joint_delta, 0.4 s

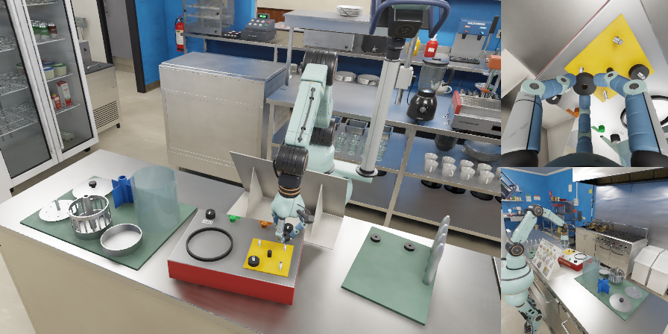R joints -5 26 95 0 55 67, 516 43 155, 0 1 -100, 46 -89 -1, 27, tips 0 -21 146, 19 11 145, -18 11 146. Torso joints 318. Base. Camera 1302 254 852, -80 -33 -50, -40 91 3

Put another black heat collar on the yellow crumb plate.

R577494474503532422486t500512494i487491493m513490493 B500500500
